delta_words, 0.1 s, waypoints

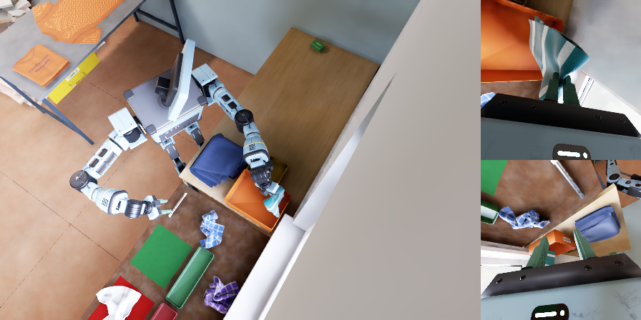R -431 1500 378, 51 82 25, -44 0 90, 50. L 125 1447 417, 37 90 -23, 76 -43 -49, 10. Base. Camera 1725, -3 92 39, 100 3 0

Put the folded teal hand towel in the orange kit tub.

R right 0 tipaway 0 L right 7 down 9 near 4 tipaway 1 tipleft 1 close 3 B500501500
